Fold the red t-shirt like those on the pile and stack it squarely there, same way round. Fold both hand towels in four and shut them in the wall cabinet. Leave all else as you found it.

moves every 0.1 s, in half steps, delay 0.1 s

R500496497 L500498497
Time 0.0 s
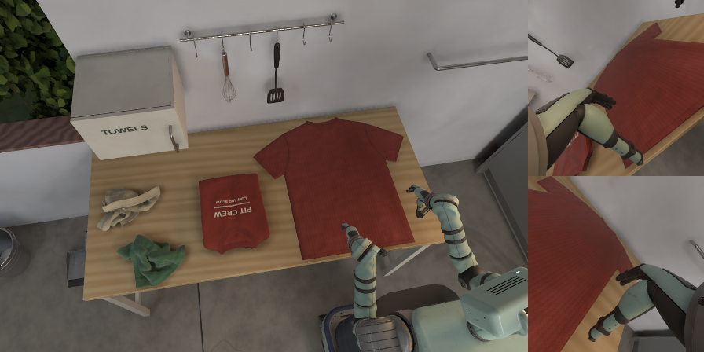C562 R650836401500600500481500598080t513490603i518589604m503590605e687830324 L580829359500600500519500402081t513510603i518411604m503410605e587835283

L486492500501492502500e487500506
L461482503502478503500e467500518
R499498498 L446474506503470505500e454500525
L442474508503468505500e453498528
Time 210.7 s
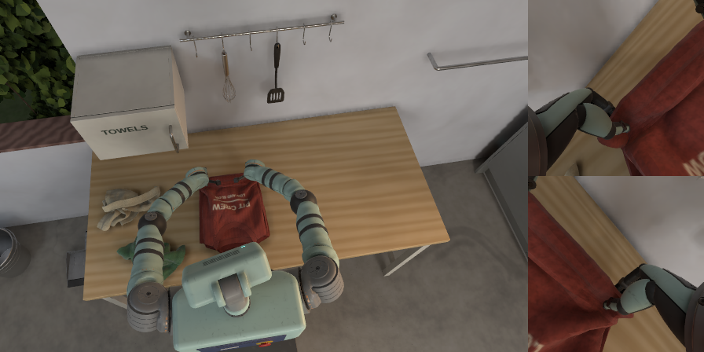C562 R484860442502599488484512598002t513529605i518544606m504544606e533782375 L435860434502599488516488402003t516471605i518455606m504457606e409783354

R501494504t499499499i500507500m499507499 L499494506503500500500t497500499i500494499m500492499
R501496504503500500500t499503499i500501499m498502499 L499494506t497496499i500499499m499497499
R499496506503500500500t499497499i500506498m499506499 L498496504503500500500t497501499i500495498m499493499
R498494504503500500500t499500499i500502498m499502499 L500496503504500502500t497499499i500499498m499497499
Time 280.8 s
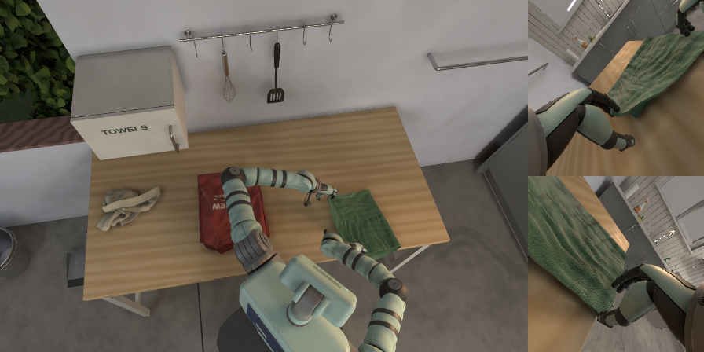C562 R594875358515598491598486516046t512510604i518568606m504569605e604801305 L567861416509600501402509484046t513490605i518431605m504431604e470797405

hold
R497476492504490499500t500499500i500501500m500501500 Lm500499501
R495454489506480498500t500498500i500502500m500502500
R495446489505478497500
R496450491507476495500i500502500
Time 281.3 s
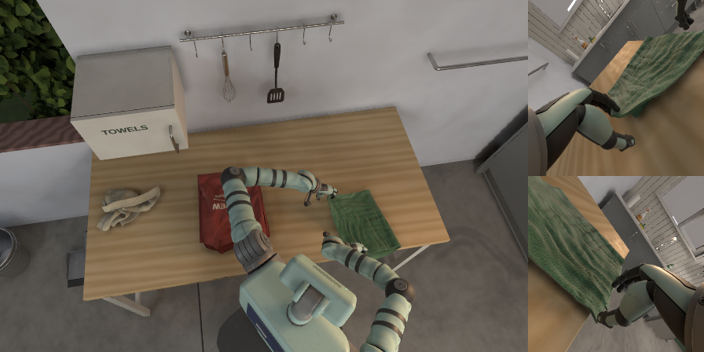C562 R593869358517598496596485525048t512509604i518570606m504570605e608798304 L567861416509600501402509484046t513490605i518431605m503431605e470797405

R496468491508474494500 Li499502501
R494490492510472493500t501499500m500501500 Lm500500501
R494500492510472493500e520520479
R496502491509472492500t500498500i500501500e522532472 Li500502500m500501500
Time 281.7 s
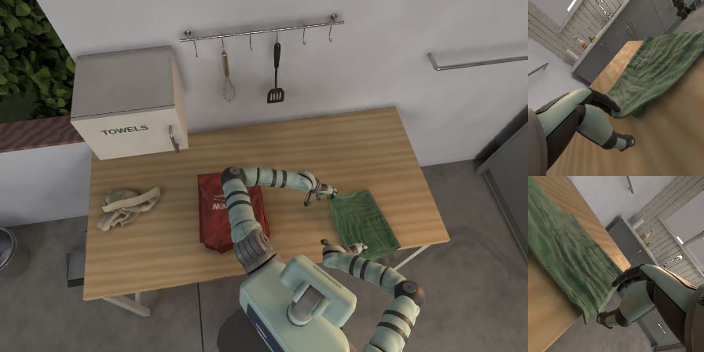C562 R592864357521598506588478543050t512508604i518571606m504571605e613793302 L567861416509600501402509484046t513490605i517432606m503431606e470797405

R496502491511472492500t500499500e523534470
R494502492511472492500t500499500m500501500e522530468 Li500501499m500500499
R496502491510472493500e522524468
R496502491511470492500t500499500i500501500e520518469
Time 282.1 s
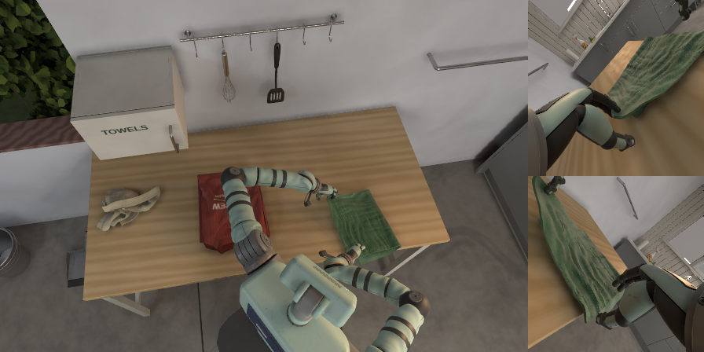C562 R591865356524595519575469558052t513507604i518572606m504572605e618800295 L567861416509600501402509484045t513490605i518433605m503432605e470797405

R495502493511470492500e521516471 Li500499500
R497500492510472493500t500499500m500501500e519512472
R496500491511472492500t500499500e519508472 Lm501499500
R496500491511472492500t500499500i500501500e517502476
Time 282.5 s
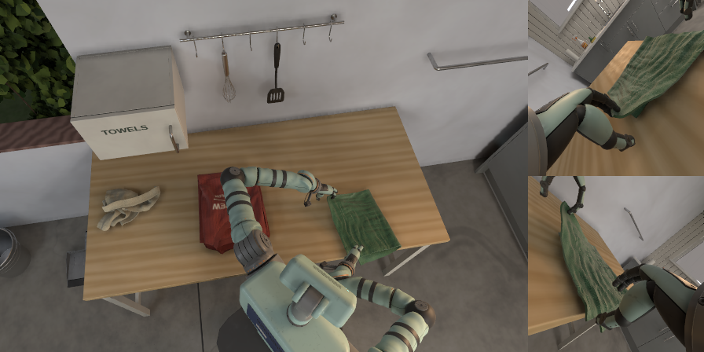C562 R590865355524591533556459572053t513506604i518572606m504572605e624804287 L567861416509600501402509484046t513490605i518432605m503431605e470797405

R497502492511472492500e516490484
R498502494513470494500t500499500m500501500
R495500493513470494500
R497502492510472493500t500498500i500501500m500501500e512488489
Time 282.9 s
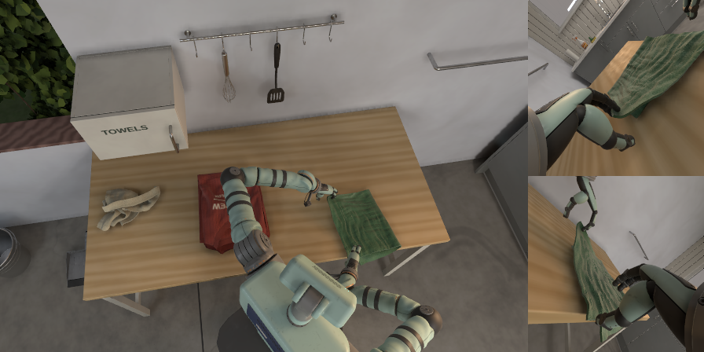C562 R590866354521587545539451578054t513506604i518573606m504573605e626802284 L567861416509600501402509484046t513490605i518432605m504431605e470797405

R503510498511472495500e513498481
R506516501512472499500i500502500m500501500e513506476 Li499499500
R507518503513474501500e511510478
R507520503512474499500t500499500m500502500e508514477
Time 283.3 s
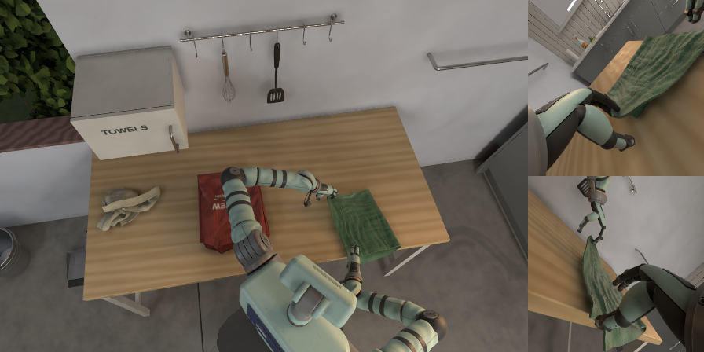C562 R590870355512582557519442579057t512504604i518575606m504574605e630802279 L567861416509600501402509484047t513490605i518431605m504430605e470797405

R509520503512472499500e507516475 Lm500501501
R509520503513472498500t500498500i500501500e506516477
R507520503513472498500e502520479
R507518503513472501500i500501500m500501500e501522480
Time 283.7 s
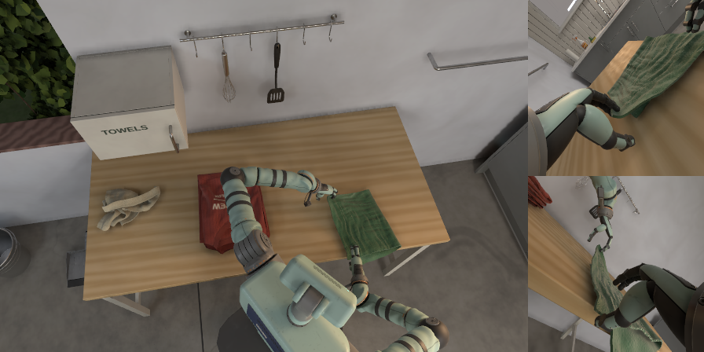C562 R591874356502577564504436577059t512503604i518575606m504575605e631804275 L567861416509600501402509484047t513490605i517431605m503431606e470797405

R508518504513472501500e497524482
R507518503512474499500e494526485 Lm500502499
R504518499506484498500e493524490 Li500501500
R500518497e493524493
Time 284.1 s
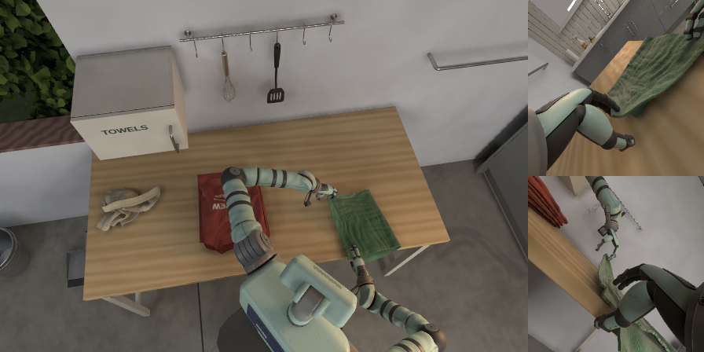C562 R593879357489571569489430571061t512503604i518576606m504576605e630809271 L567861416509600501402509484046t513490605i517431605m503431606e470797405

R499516498e491524494
R499514498e491522494
R499516498e489520498
R499514496e491516501 Lm501500500
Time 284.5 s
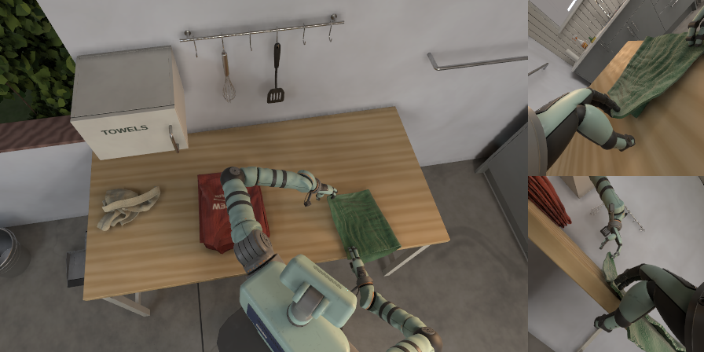C562 R593884357488571569488430570061t512503604i518576606m504576605e628815269 L567861416509600501402509484045t513490605i518432605m503432605e470797405

R500508490e496508498 L501498494
R501502484i499500500e501502494 L501500492
R503500483i499498500e504500492 L501500492i500499500
R503500481500500500500i499497500e506500491 L500500493
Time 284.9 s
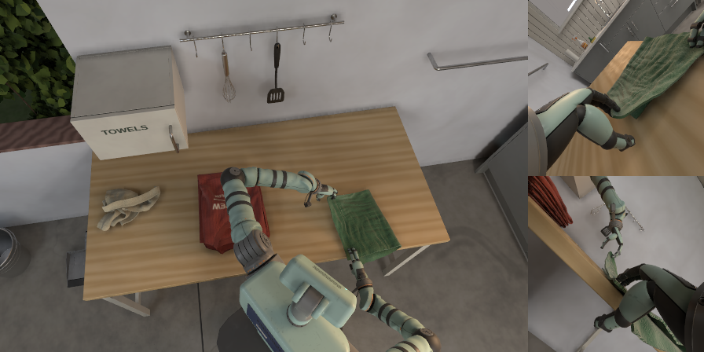C562 R593885355489571570488429570064t512502604i518579605m504579605e628816268 L567861415509600502402509484046t513490605i518432605m504432605e470798405

R503498481i500496500m500496500 L500498490m500499500
R503498481 L500498490
R502498482i500495500m499495500 L501500492
R502498482t500501500 L500500493
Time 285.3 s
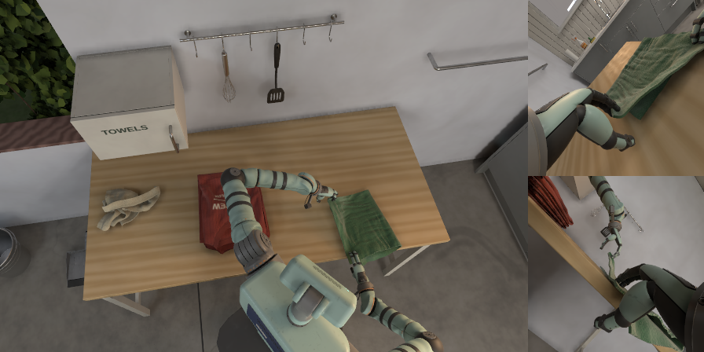C562 R593885352488571570488429570064t512502604i518579605m504579605e629816266 L567862414509600501402509484047t513490605i518431605m503431605e470799405

R502490489t500504500m500498500 L500498493
R500482497t501512500i500492501m500496500 L501498492i499501500
R500478503t500502500i500497500 L501500492
R499478506i500499500m500497500 L501500492
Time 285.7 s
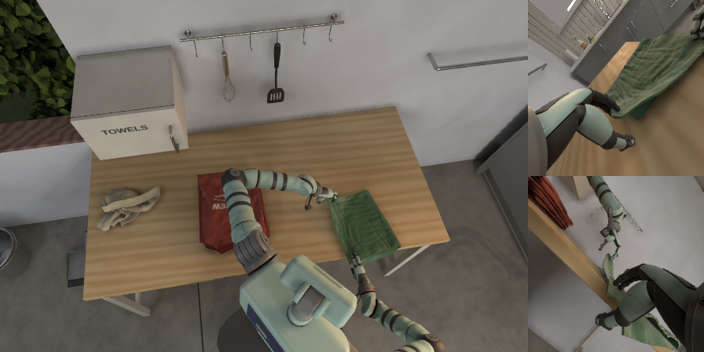C562 R594882351489571569489430570051t513509605i517572605m503575605e631814264 L567863413508600502402509484046t513490605i518431605m503431605e470800405

hold
R499494498
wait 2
Rt500502500i500498500m500498500
Rt500505500i500496500 Li500501500
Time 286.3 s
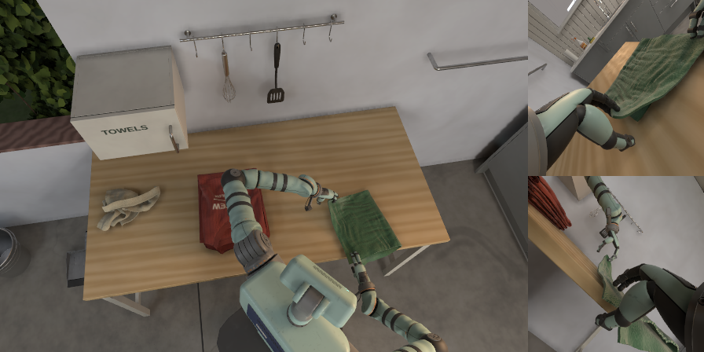C562 R594881352488571570489430570054t513506604i517572605m503573605e631813265 L567863412509600501402509484046t513490605i518431605m503431605e470800405

R499496498t500502500i500498500
Rt500504500i500497500m500499500
R500496500t501516498i500489499m500494499 Li499502500
Rt500501500i500499500m500499500 Lm500501500
Ri500501500m500498500
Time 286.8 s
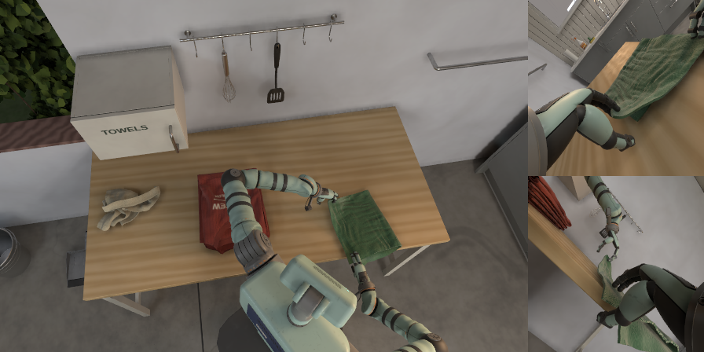C562 R593881352488571569489430570045t513512604i517568605m503571605e631813265 L567863412509600501402509484046t513490605i518431605m503431605e470800405

Rt500496501i500502501m500497501
Rt500499500 Lm500499500
hold
Rm500499500
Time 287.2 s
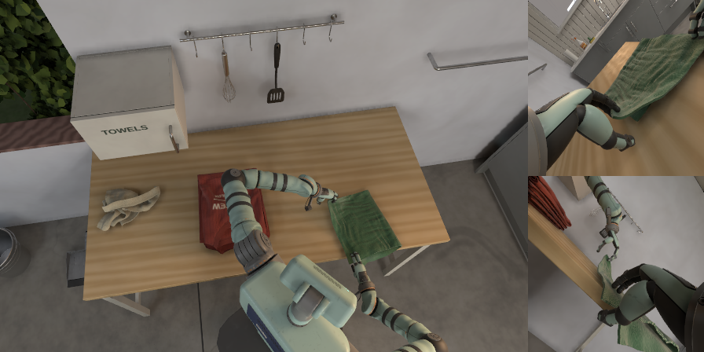C562 R594881352488571570489430570042t513512605i517567605m503567605e631813265 L567863412509600501402509484045t513490605i517432605m503432605e470800405

Rt500502500i500498500m500497500 Li500500499m501499500
R499496498t500504500i500497500m500498500
Rt501514498i500491499m500495499
Rt500502500i500498500m500499500 Lm500499500
R499498498t500510499i500492499m500495499
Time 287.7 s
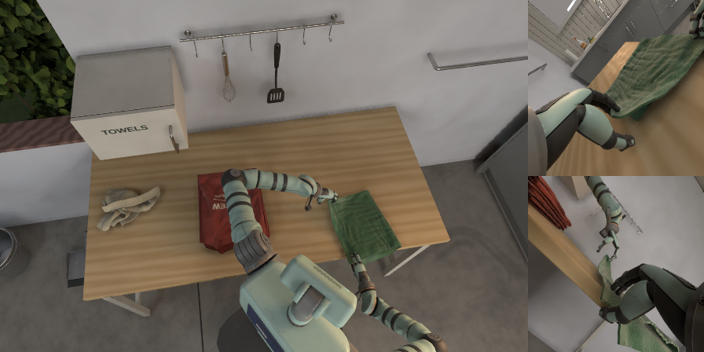C562 R593880352488571570489430570029t513519604i517561605m503563605e631813265 L567863412509600501402509484046t513490605i518432605m504432605e470800405

Rt499497501i500501500m500499500 Li500500501m500499500
R499496498m500499500
Rt500498500i501500500m500499500
R499496498t500504500i500497500
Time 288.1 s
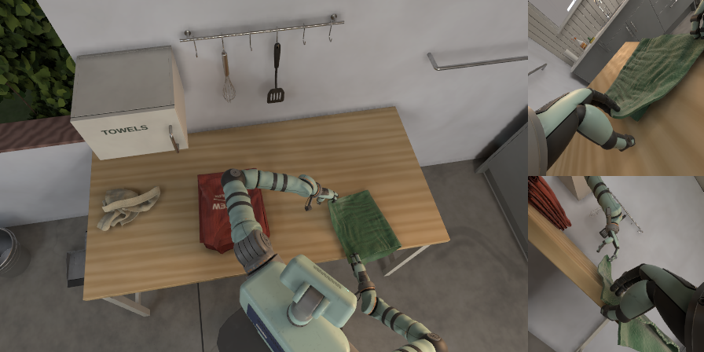C562 R593880352488571570489430570028t513519604i517560605m503561605e631813265 L567863412509600501402509484046t513490605i518431605m503431605e470800405

Rt501515497i500490498m500496499
Rt502524493i499485496m500493498
Rt503526489i499482494m500490497
Rt502520491i499486495m500491498
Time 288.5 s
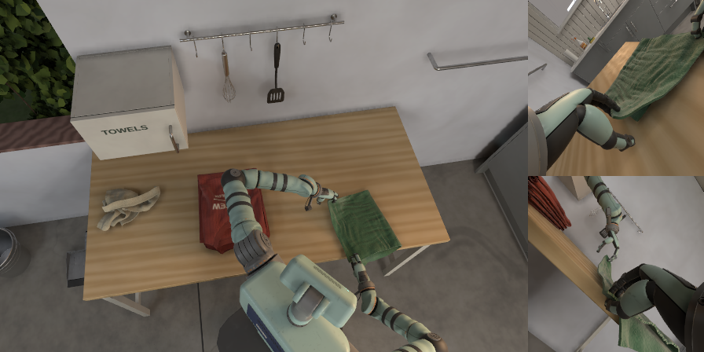C562 R593880352488571570489430570003t513536601i517549603m503554603e631813265 L567863412509600501402509484046t513490605i518431606m503431605e470800405

R499498498t502516492i500487495m500493498
Rt503517492i500485495m500494499
R497496500t502514493i500487495m500496499 Li499500500
Rt503519490i499483493m501495499
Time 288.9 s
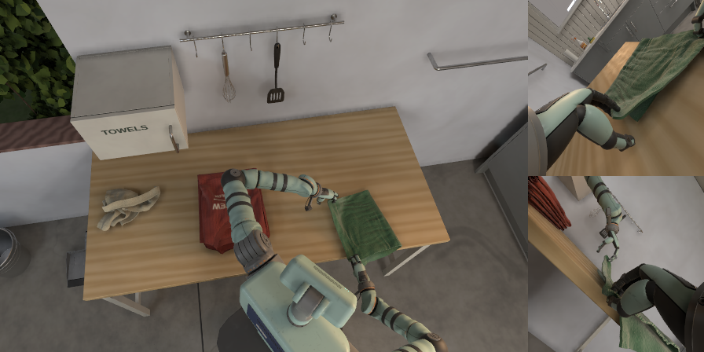C562 R593880352488571570489430570000t514537601i518549604m503548602e631813265 L567863412509600501402509484046t513490605i518431606m503431605e470800405

Rt502518491i499484494
Rt503519490i499483493m500495498
R500498500t504524486i500479490m500493497
Rt504525486
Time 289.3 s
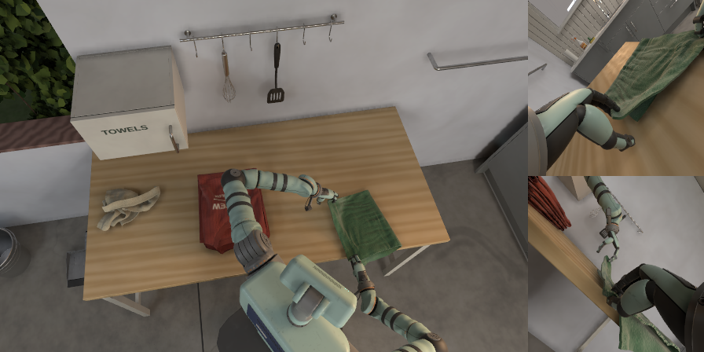C562 R593880353488571570489429570000t512536601i515548604m504547603e631813265 L567863412509600501402509484046t513490605i517431606m503431605e470800405

Rt505526485 Lm501500501
R499496498i501478489m500493497 Li500501499m501501500
hold
Rt504526484i500477489
R499498498m501493497
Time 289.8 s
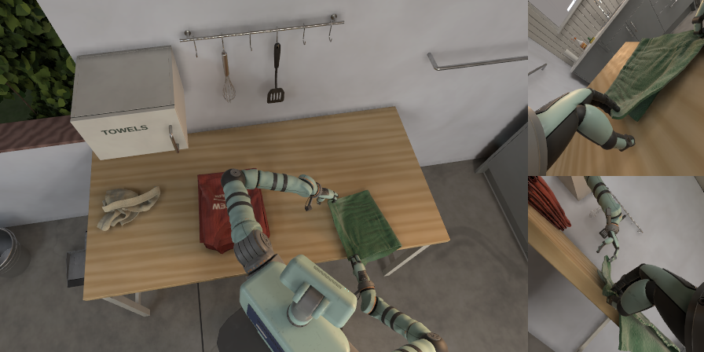C562 R593880353488571570489429570000t514537602i517548604m503546603e631813265 L567863412509600501402509484045t513490605i518432605m504432605e470800405

Rt504527484
Rm501493497
Ri499477488 Li499499501
Rt504528483m500492496
Lm500499501
hold
Ri499476488
hold
Lm500501500
Lm500501499
Rt504529482i499476487
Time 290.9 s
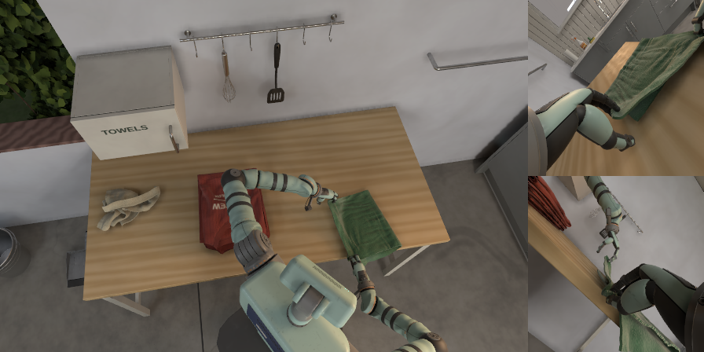C562 R593880353488571570488429570000t514537602i517548605m502545603e631813265 L567863412509600501402509484046t513490605i517431606m503431606e470800405

R504488499 L504492499
R512464499e513470501 L517482503500500497500
R519446499e520460491 L525476504501500494500
R520440498e522468475 L528474505i500500499
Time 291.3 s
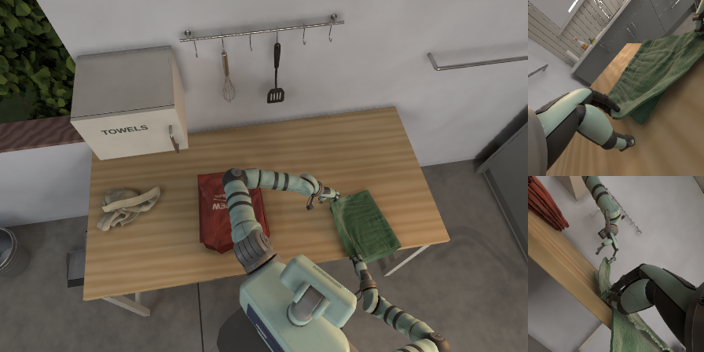C562 R595874353489571569489430570000t514537602i517548605m502544603e634807264 L571860413510599502402511484046t513490605i517431606m503431605e472800405

R519440499e520468476 L529472504502500496500
R519440499e519460485 L529472504501500494500
R523440501e518456490 L530470508501500494500
R528442505 L533462509502500496500
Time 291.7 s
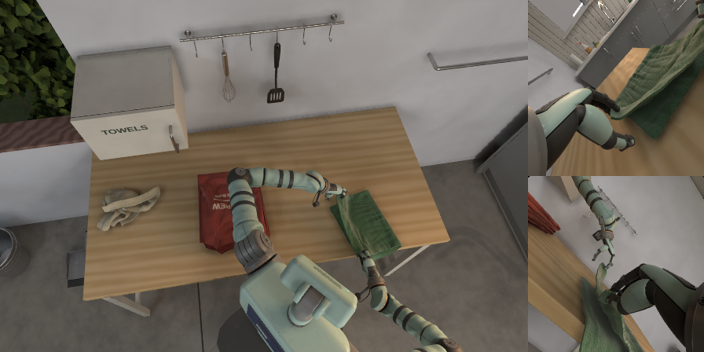C562 R600861353489571569489430570000t514537602i517548605m502544603e638799260 L577855415514599502402514484046t513490605i518432605m503432605e477800407

R532440507e512468479 L536454509502500496500
R532440507e510480469 L537452508501500494500
R532440507e508482470 L537452508501500494500
R532440507e506482474 L536452509501500494500i500500501
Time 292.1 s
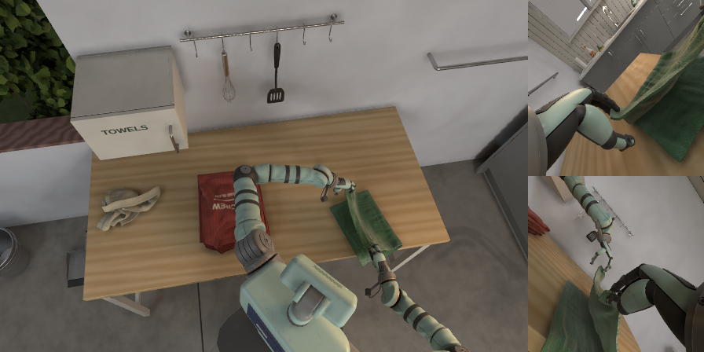C562 R606850355488571569489430570000t514537602i517548605m502544603e640794256 L585847417516599503403517484046t513490605i518432605m503432605e481798408

R532442507e504490475 L537452508501500494500
R530442508e504492475 L536454509502500496500m501500500
R526440506501500502500e503496473 L532450507502500496500
R517436503501500504500e503494476 L522442504
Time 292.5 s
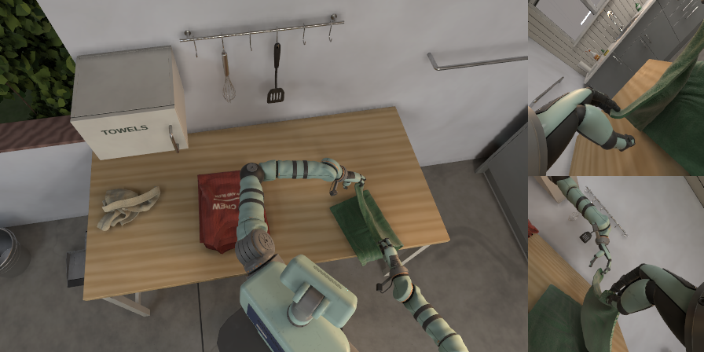C562 R614836358488571569489430570000t514537602i517548605m502544603e642790248 L594835420520598503403520484046t513490605i518431606m504431605e489795409

R508434501500500507500e503486483 L514438502499500496500
R508432501500500507500 L509436503
R507432503500500507500 L509436503502500496500
R506434501500500507500e503472493 L511438502
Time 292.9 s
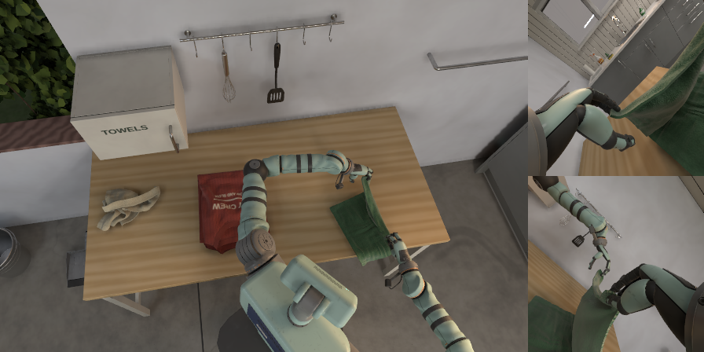C562 R616822358484571569492429571000t514537602i517548605m502544603e643784245 L597822421523597504404523484046t513490605i518431606m504431605e492790410

R508434501500500507500e501470494 L511436502500500497500
R508434501499500506500e500466497 L513436501m500499501
R506434501499500506500 L511436502500500497500i500500499
R506434501500500507500 L511438502502500496500
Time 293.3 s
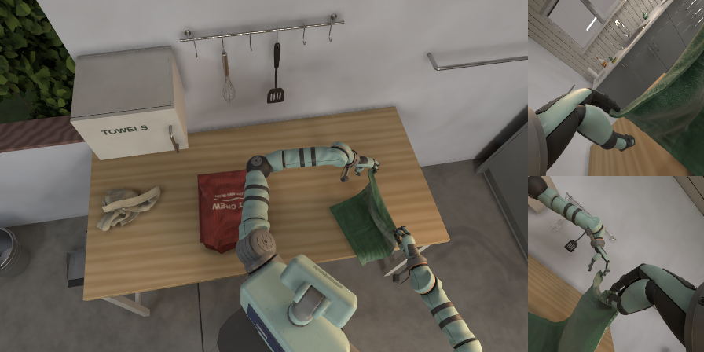C562 R618808359481570568496430571000t514537602i517548605m502544603e643776243 L600809422524597504404524485046t513490605i518431606m504431606e495784411

R506444501500500507500 L508446501
R502472499 L504472499
Li499500500m500500499
hold
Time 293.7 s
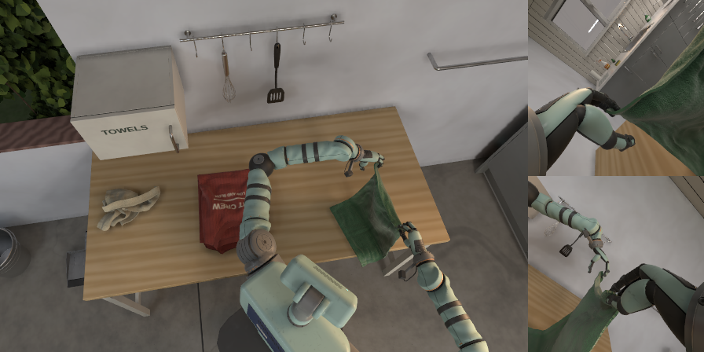C562 R619801359478570568498430571000t514537602i517548605m502544603e643772243 L601802423525597504405525485046t513490605i518432605m504431606e497781411

Lm499501499
hold
Lm500501500
R496496498 L496496498i500500501
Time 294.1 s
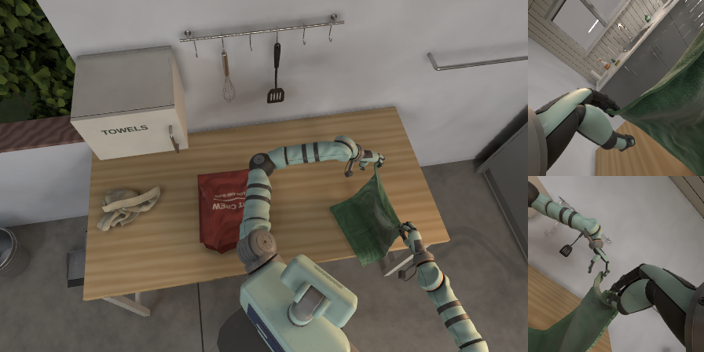C562 R619801359479570568498430571000t514537602i517548605m502544603e643772243 L601802423525597504405526485046t513490605i517432605m503431605e497782411

hold
hold
Li500499500
Lm501500500
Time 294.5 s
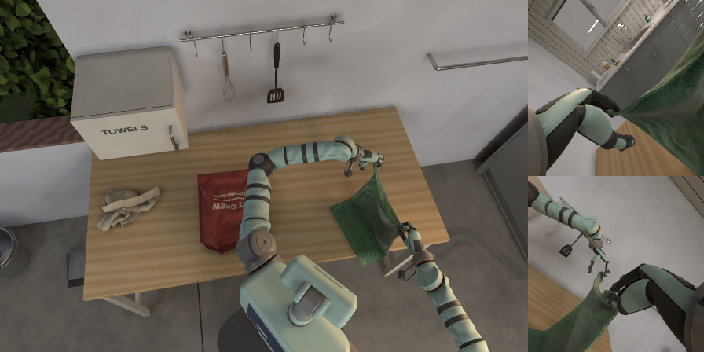C562 R619801360479570568498430571000t514537602i517548605m502544603e643772243 L601802423525597504405526485046t513490605i518432606m503431605e496781411

hold
B507496500
B519490500
B532483500
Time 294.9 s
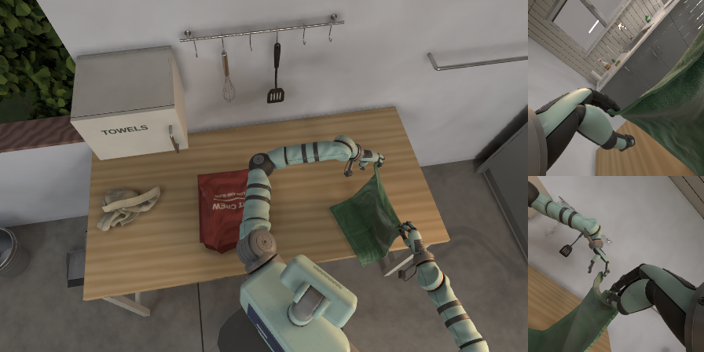C562 R621800360479570569498430571000t514537602i517548605m502544603e647772244 L603801423526596505405526485046t513490605i518431606m504431605e501782412

B540478500
B542477501
B536481501
B524487500
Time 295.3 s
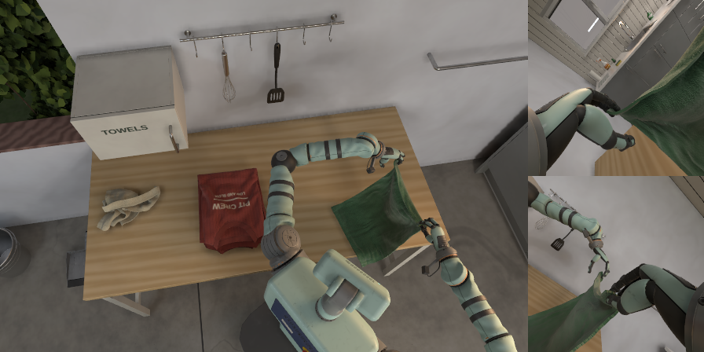C562 R642802364478570568499430571000t514537602i517548605m502544603e662773246 L624803427524597504404525485046t513490605i518431606m504431605e516782414

hold
hold
Lm500501500
hold
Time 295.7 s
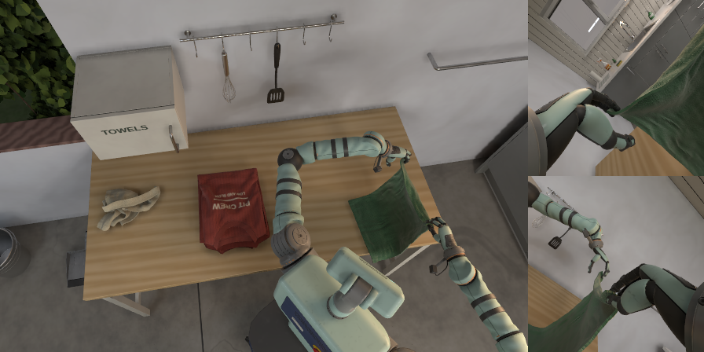C562 R644801364479570569498429571000t514537602i517548605m502544603e669771248 L626801427526597505405526485046t513490605i518431606m504431605e521781416

R512506504498502501500 L514506502498500501500
hold
R504498499
Li500500499
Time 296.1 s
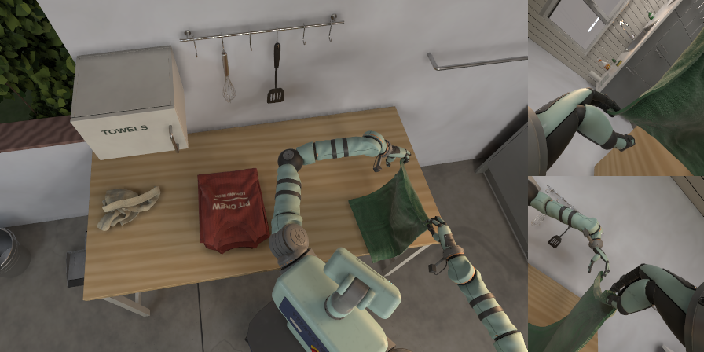C562 R645802365479570568499430572000t514537602i517548605m502544603e668771248 L628803428525597504404525484046t513490605i518431606m503431605e522782416

hold
hold
Li499499500
hold
